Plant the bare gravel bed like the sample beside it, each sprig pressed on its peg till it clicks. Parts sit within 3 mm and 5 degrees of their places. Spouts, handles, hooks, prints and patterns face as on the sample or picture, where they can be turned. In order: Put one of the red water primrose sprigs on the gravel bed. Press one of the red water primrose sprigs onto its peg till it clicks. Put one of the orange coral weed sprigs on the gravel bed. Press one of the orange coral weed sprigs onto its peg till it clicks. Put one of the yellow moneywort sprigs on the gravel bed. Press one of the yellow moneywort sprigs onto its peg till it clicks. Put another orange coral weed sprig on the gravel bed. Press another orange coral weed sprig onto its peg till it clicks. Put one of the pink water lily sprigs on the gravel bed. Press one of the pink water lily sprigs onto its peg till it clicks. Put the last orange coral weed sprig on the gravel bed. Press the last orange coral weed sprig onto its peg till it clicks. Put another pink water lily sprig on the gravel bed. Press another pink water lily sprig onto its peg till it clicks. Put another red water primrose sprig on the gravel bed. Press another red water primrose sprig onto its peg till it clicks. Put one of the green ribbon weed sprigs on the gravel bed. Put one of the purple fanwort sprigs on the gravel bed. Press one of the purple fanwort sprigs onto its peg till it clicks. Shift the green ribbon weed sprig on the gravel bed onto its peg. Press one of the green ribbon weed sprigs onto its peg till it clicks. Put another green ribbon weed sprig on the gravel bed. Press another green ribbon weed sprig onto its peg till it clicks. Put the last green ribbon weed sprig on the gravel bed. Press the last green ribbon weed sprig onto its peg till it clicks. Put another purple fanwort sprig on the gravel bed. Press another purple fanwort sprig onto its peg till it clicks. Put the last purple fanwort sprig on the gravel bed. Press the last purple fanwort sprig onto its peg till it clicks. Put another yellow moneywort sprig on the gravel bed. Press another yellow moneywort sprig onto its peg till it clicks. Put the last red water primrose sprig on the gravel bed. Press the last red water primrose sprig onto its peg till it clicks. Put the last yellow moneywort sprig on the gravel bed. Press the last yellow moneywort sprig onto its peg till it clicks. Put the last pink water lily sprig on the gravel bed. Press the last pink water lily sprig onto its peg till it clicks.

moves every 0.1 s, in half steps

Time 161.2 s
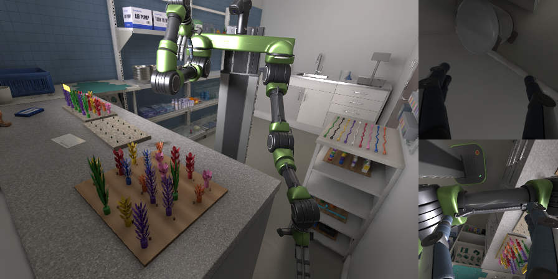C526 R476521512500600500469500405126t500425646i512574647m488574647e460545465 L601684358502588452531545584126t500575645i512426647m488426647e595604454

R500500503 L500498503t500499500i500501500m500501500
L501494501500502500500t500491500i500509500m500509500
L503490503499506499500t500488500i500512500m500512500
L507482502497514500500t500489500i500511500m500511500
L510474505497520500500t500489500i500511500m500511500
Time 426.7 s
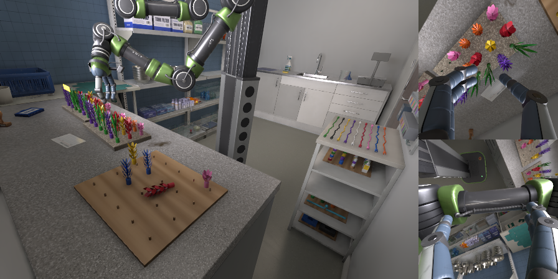C526 R443446561500600500409500458126t500425646i512574647m488574647e398470540 L405560443503600500504500400039t500528646i512472647m488473647e479541473

L595506386496482495500
L594508384496480495500
L595506386498478494500
L595506386498476491500
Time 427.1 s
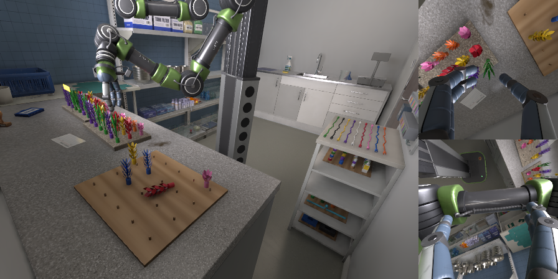C526 R443446561500600500409500458126t500425646i512574647m488574647e398470540 L420562424506600499515499401039t500529646i512472647m488472647e487545467

L595506386500474490500
L595506386500474490500
L595508386501472489500
L595506386501472489500
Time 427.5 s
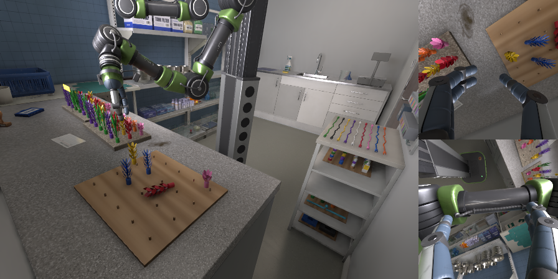C526 R443446561500600500409500458126t500425646i512574647m488574647e398470540 L435563406511599501529498404039t500529646i512472647m488472647e492546460

L594506384503472487500
L594506384504472486500
L594506384507470487500
L594506384507468487500
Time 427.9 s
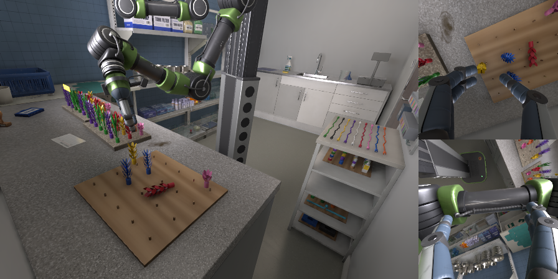C526 R443446561500600500409500458126t500425646i512574647m488574647e398470540 L449564388517598507544499410039t500529646i512472647m488472647e494544452

L595508386510468487500
L595514386511468488500
L594522387510470490500
L587538395506476492500
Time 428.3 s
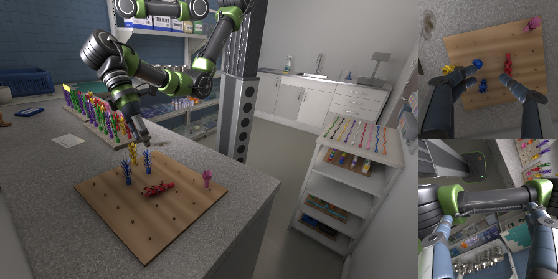C526 R443446561500600500409500458126t500425646i512574647m488574647e398470540 L464567370522596516558501419039t500529646i512472647m488472647e495540440

L579552407503482495500
L563568428
L545576451499494498500
L527574473
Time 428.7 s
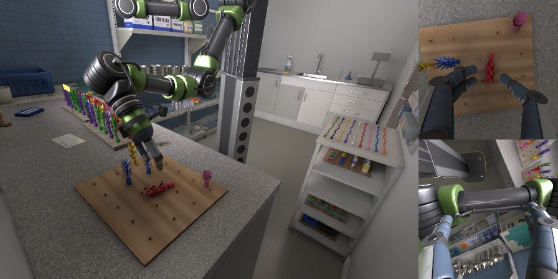C526 R443446561500600500409500458126t500425646i512574647m488574647e398470540 L473578358522596519563501423039t500529646i512472647m488472647e498537433

L514564489
L506548498
L503534500
L501520502500500500500
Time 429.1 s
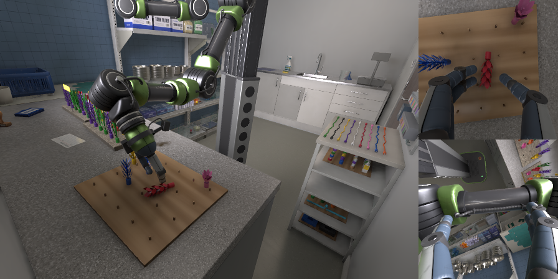C526 R443446561500600500409500458126t500425646i512574647m488574647e398470540 L474586357523596519564500423039t500529646i512472647m488472647e499537432

hold
hold
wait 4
L501498504
L499498506
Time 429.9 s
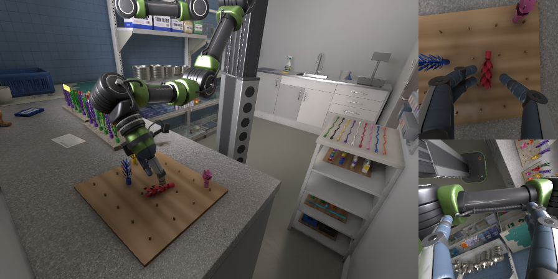C526 R443446561500600500409500458126t500425646i512574647m488574647e398470540 L474587357523596519564500423039t500529646i512472647m488472647e499537432

hold
hold
hold
hold
L498508501500504500500
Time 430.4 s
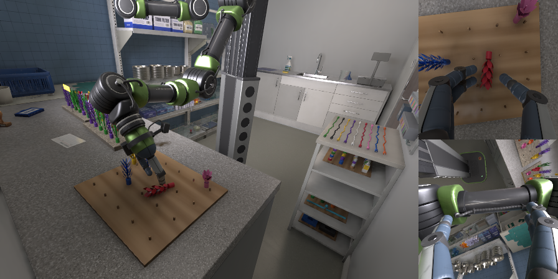C526 R443446561500600500409500458126t500425646i512574647m488574647e398470540 L474587357523596519564500423039t500529646i512472647m488472647e499537432

L494522499500510500500
L494538499
L497548500
L500550503
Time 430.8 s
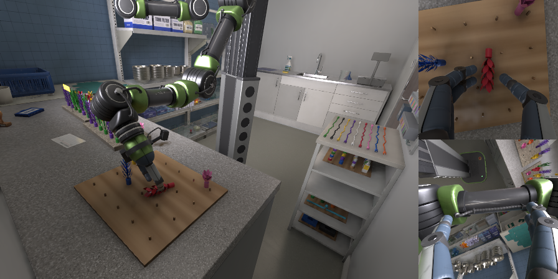C526 R443446561500600500409500458126t500425646i512574647m488574647e398470540 L473593357524595518560500420039t500529646i512472647m488472647e498537433

L501544502t500495500i500505500m500505500
L501534502t500487500i500513500m500513500
L501524502
Lt500496499i500504499m500503499
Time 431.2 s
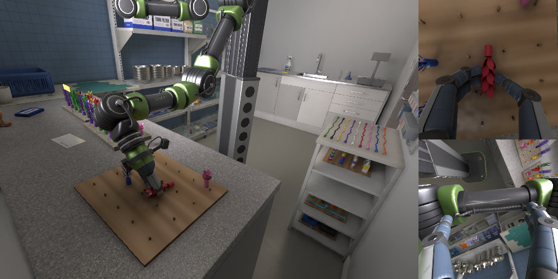C526 R443446561500600500409500458126t500425646i512574647m488574647e398470540 L473598357524595518560500420022t500520646i512481647m488481648e498537432

Lt500494497i500504498m500505498
hold
Lt500493498i500505499m500506498
hold
Lt500495499i500505499
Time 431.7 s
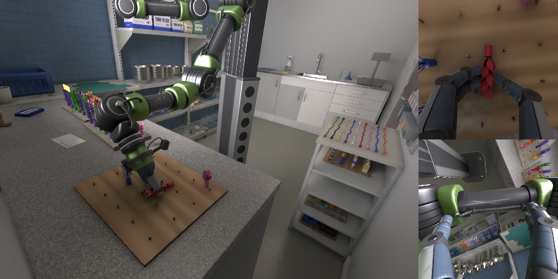C526 R443446561500600500409500458126t500425646i512574647m488574647e398470540 L473599357524595518560500420019t500518645i512482646m488482646e498537432

hold
hold
L503486503
L501472502
L501448502
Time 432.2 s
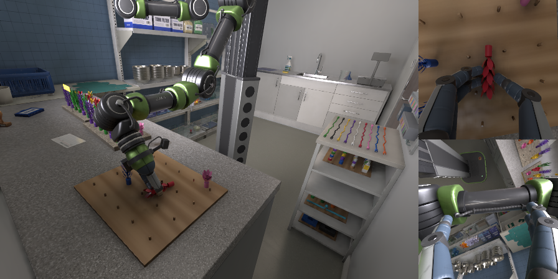C526 R443446561500600500409500458126t500425646i512574647m488574647e398470540 L473597357524596518560500420018t500518645i512483646m488483646e498537433

L501426502
L501402502
L501390502497500500500
L503398497491496502500
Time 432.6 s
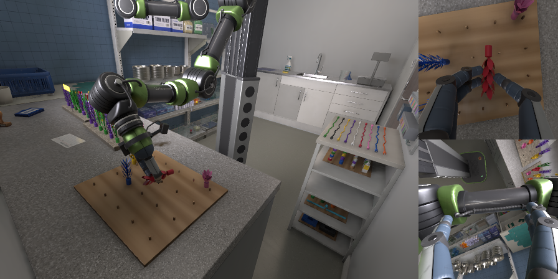C526 R443446561500600500409500458126t500425646i512574647m488574647e398470540 L473584357523596518560500420018t500518645i512483646m488483646e498537433

L504422492485492504500
L507458484476488509500
L508492475469484512500
L512512470464484516500
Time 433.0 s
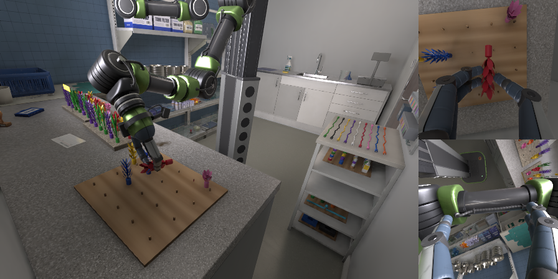C526 R443446561500600500409500458126t500425646i512574647m488574647e398470540 L474576354519598508565494424018t500518645i512483646m488483646e499538434

L510518468460482517500
L511516466458482519500
L510514468460482520500
L510512468460484520500
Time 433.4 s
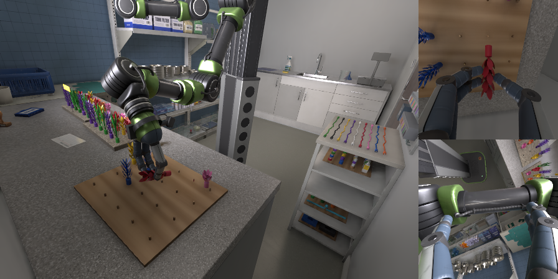C526 R443446561500600500409500458126t500425646i512574647m488574647e398470540 L475579348509599488573485433018t500518645i512483646m488483646e503542438

L509508470458484521500
L510504471459486523500
L508500472461486524500
L508496475461486524500
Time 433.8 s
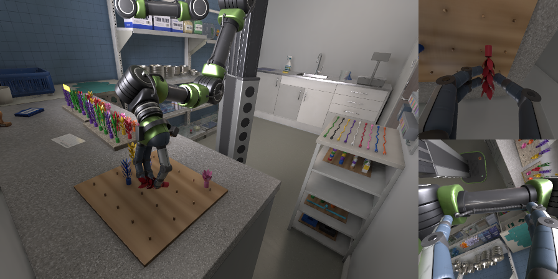C526 R443446561500600500409500458126t500425646i512574647m488574647e398470540 L476580342499595467580481443018t500518645i512483646m488483646e507546443

L508492475461486524500
L508488478462488526500
L508484481460490527500
L507480484462490529500
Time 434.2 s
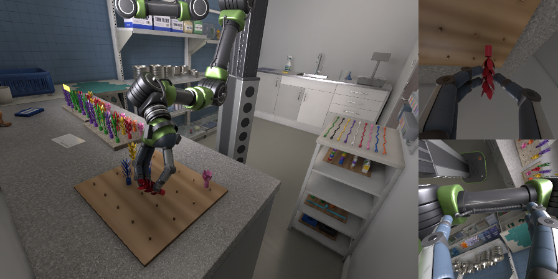C526 R443446561500600500409500458126t500425646i512574647m488574647e398470540 L477578338490585448586482453018t500518645i512483646m488483646e511549448

L509478485462490529500
L510474490463492530500
L509472492463494530500
L507468496463494530500
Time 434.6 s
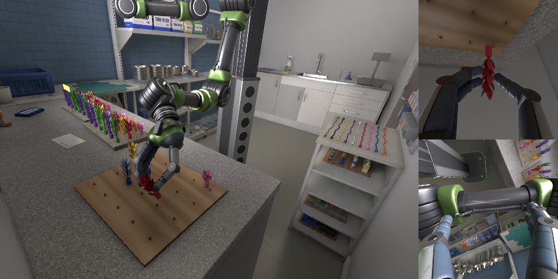C526 R443446561500600500409500458126t500425646i512574647m488574647e398470540 L478575335480570431591487461018t500518645i512483646m488483646e516551454

L507466499464494532500
L507462502466496531500
L507466505468498531500
L507494505476498525500
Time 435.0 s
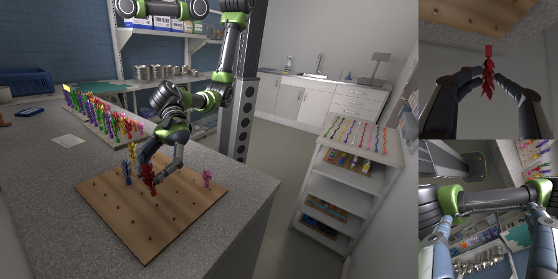C526 R443446561500600500409500458126t500425646i512574647m488574647e398470540 L478569334472552419593495465018t500518645i512483646m488483646e519553460

L505526503483498517500
L503548503
L500552503495500504500
L500544503
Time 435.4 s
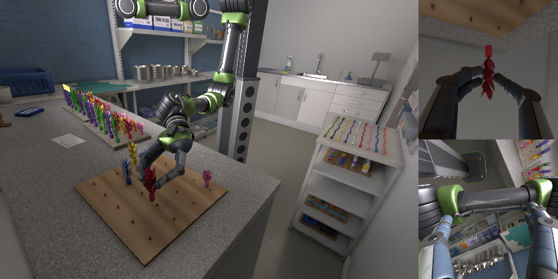C526 R443446561500600500409500458126t500425646i512574647m488574647e398470540 L479574334469544416594500465018t500518645i512483646m488483646e521554463

L501532504
L503520503
L503510503
hold
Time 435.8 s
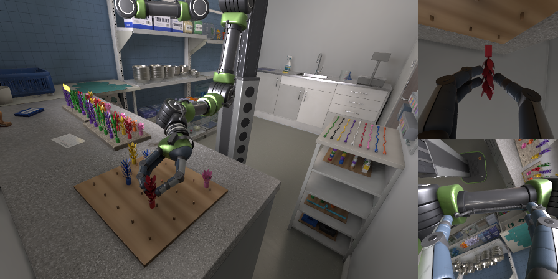C526 R443446561500600500409500458126t500425646i512574647m488574647e398470540 L479578335469543415594500465018t500518645i512483646m488483646e521554464

hold
hold
hold
L503512503499500496500
L504528505498500494500
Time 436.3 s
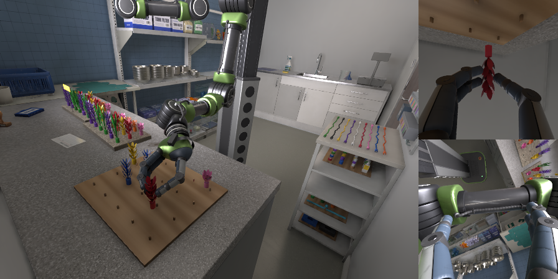C526 R443446561500600500409500458126t500425646i512574647m488574647e398470540 L479579335469544415594499465018t500518645i512483646m488483646e521554464

L504540505498500494500t500495499i500505499m500503500
L503544503
L501540502
L501534502t500494498i500505498m500504499
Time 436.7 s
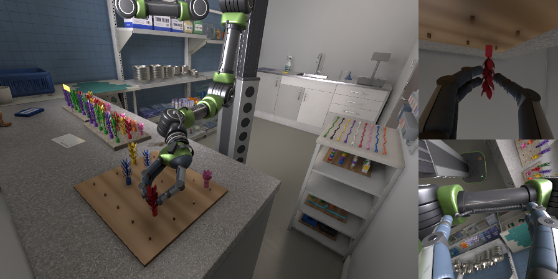C526 R443446561500600500409500458126t500425646i512574647m488574647e398470540 L479586335470544415594497465018t500518645i512483647m488483647e521554464

L501526502
L501518502
L501512502
hold
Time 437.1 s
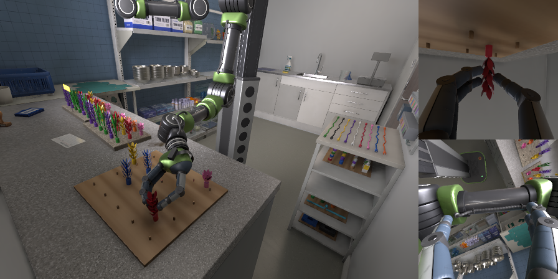C526 R443446561500600500409500458126t500425646i512574647m488574647e398470540 L479590335470544415594497465017t500517645i512483646m488483647e521554463

hold
hold
hold
Lt500496499i500504499
L501500502t500499500i500501500m500501500
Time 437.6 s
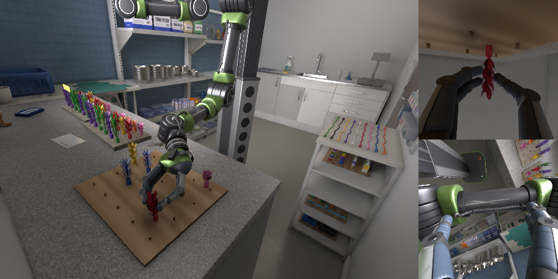C526 R443446561500600500409500458126t500425646i512574647m488574647e398470540 L479590335470543415594497465017t500517645i512483646m488483646e521554463

Lt500501500i500499500m500499500
Lt500502500i500498500m500498500
Lt500503500i500496500m500496500
Lt500504500i500495500m500495500
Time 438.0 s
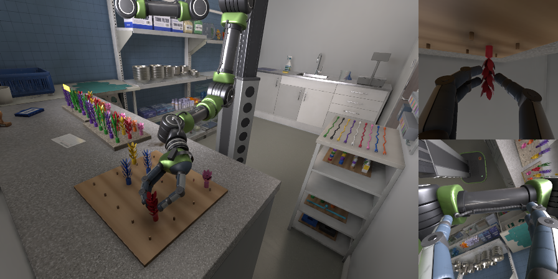C526 R443446561500600500409500458126t500425646i512574647m488574647e398470540 L479590335470544415594497465021t500520645i512481646m488481647e521554463

Lt500512500i500488500m500488500
L503496503m500490500
hold
hold
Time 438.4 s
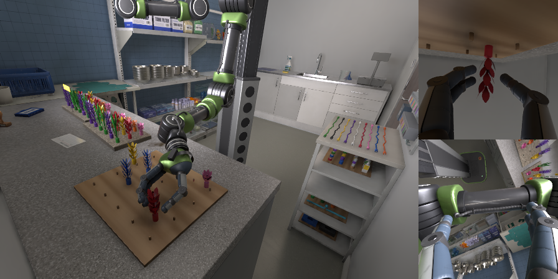C526 R443446561500600500409500458126t500425646i512574647m488574647e398470540 L479590335470544415594497465043t500531645i512471646m488470647e521554463

hold
Lt500501500
hold
hold
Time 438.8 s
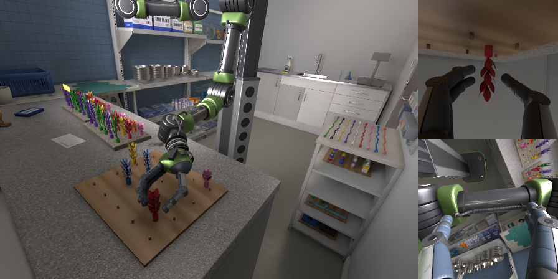C526 R443446561500600500409500458126t500425646i512574647m488574647e398470540 L479590335470544415594497465045t500532645i512469646m488469647e521554463

hold
L501498502
hold
L504492507
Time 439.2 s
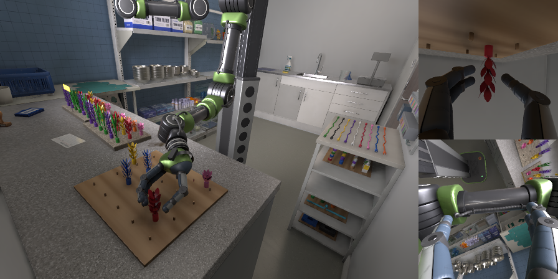C526 R443446561500600500409500458126t500425646i512574647m488574647e398470540 L479590335470544415594497465046t500532645i512469646m488469647e521554463

L507486515
L511474530
L516464541
L519456552
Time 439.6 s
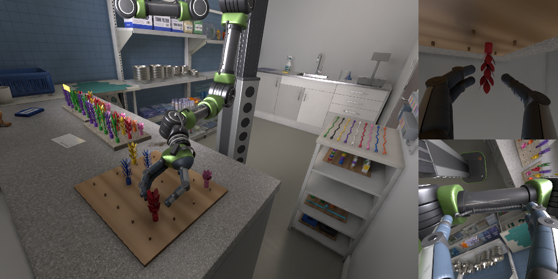C526 R443446561500600500409500458126t500425646i512574647m488574647e398470540 L480587338470544415594497465046t500532645i512469646m488469647e523555467

L520456553
L517462546
L512472534
L506484521
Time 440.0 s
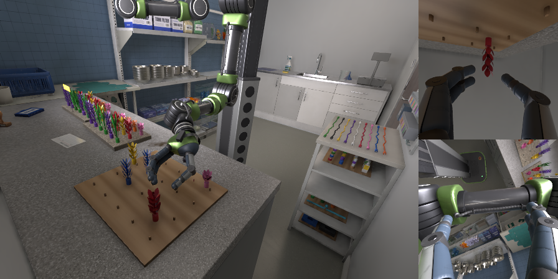C526 R443446561500600500409500458126t500425646i512574647m488574647e398470540 L483581345470544415594497465046t500532645i512469646m488469647e527556474

hold
hold
hold
hold
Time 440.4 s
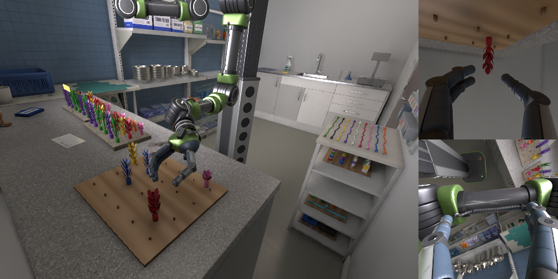C526 R443446561500600500409500458126t500425646i512574647m488574647e398470540 L483580346470544415594497465046t500532645i512469646m488469647e527556475

hold
L503486500t500495500i500505500m500505500
L502470499
L500448497t500495500m500505500
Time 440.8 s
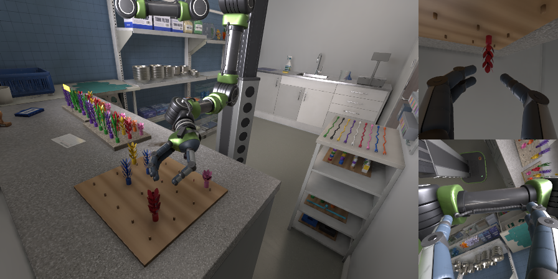C526 R443446561500600500409500458126t500425646i512574647m488574647e398470540 L483579346470544415594497465039t500529645i512472646m488472647e527556475

L500428497498498501500i500501500
L502406499t500495499i500504499m500505499
L501392502500500500500t500499500i500501500m500501500
L499404496506502495500
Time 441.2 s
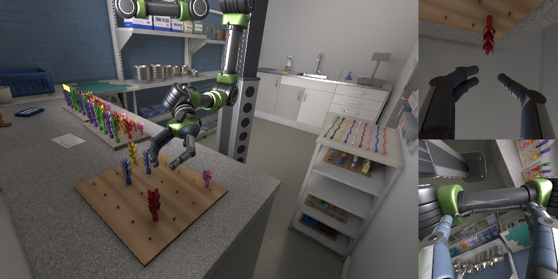C526 R443446561500600500409500458126t500425646i512574647m488574647e398470540 L483566346471543415594497466031t500525645i512476646m488476646e526556473

L497430487515502487500
L495468475523504481500
L492498468531504475500
L491514464535506474500
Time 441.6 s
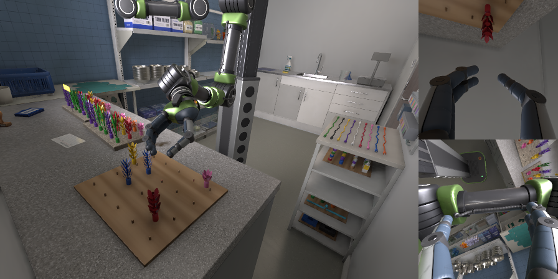C526 R443446561500600500409500458126t500425646i512574647m488574647e398470540 L482558343473554420593492464033t500525645i512475646m488476647e522555465

L491516464537508472500
L492514468538510474500
L493508472538510474500
L492504478538512474500
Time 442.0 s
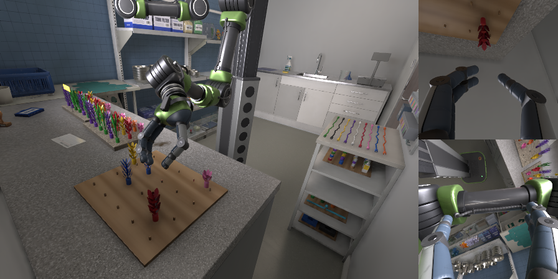C526 R443446561500600500409500458126t500425646i512574647m488574647e398470540 L481562337479573435590487457033t500525645i512475646m488476647e516551453

L492498481538514474500
L492492484538516477500
L493488485539516478500
L494482487538518480500
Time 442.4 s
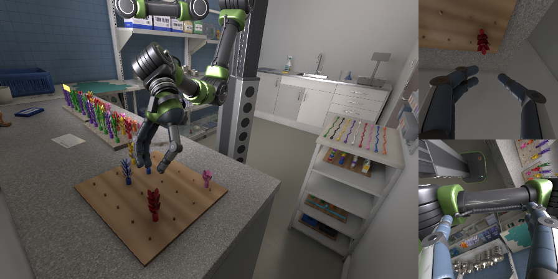C526 R443446561500600500409500458126t500425646i512574647m488574647e398470540 L479562334486587453584485448033t500525645i512475646m488476647e510546442

L495476491538520480500
L498470494539522481500
L497466497539522481500
L499460498537524482500
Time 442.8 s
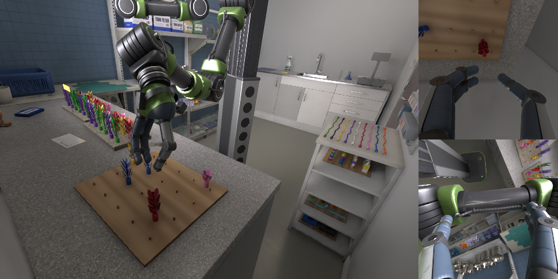C526 R443446561500600500409500458126t500425646i512574647m488574647e398470540 L479559333492596473576489436033t500525645i512475646m488476647e506539431

L497456500536524484500
L500454500535526487500
L501462502534524488500
L503508500525518490500
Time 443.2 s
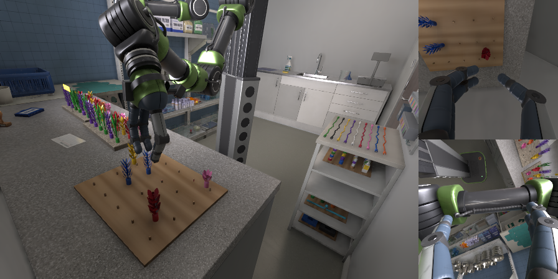C526 R443446561500600500409500458126t500425646i512574647m488574647e398470540 L478552333497600494566497425033t500525645i512475646m488476647e503531422

L503558500
L501592502
L500598503
L501584504
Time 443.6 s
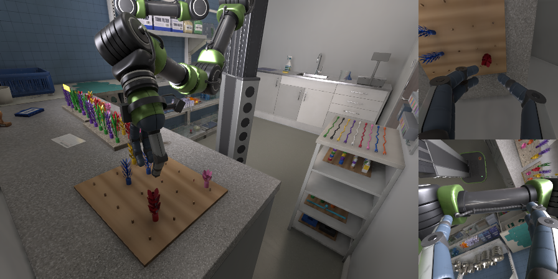C526 R443446561500600500409500458126t500425646i512574647m488574647e398470540 L479563333500600500562500422033t500525645i512475646m488476647e503531422

L501568507
L501548507
L502532506
L501518504
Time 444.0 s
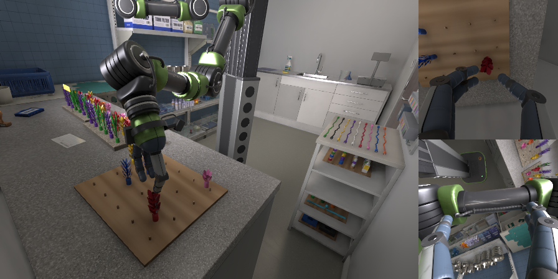C526 R443446561500600500409500458126t500425646i512574647m488574647e398470540 L479573333500600500562500422033t500525645i512475646m488476647e504533424

L501510504
hold
hold
hold
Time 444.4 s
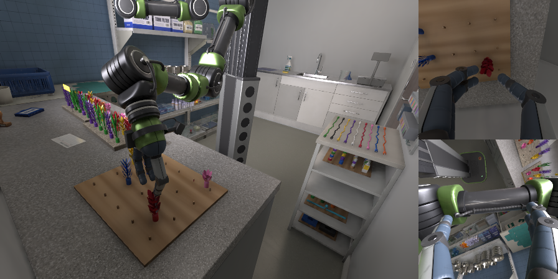C526 R443446561500600500409500458126t500425646i512574647m488574647e398470540 L479574334500600500562500422033t500525645i512475646m488476647e504534425

hold
L503510503
L504526505
L504540505
L504544505t500496500i500503500m500504500
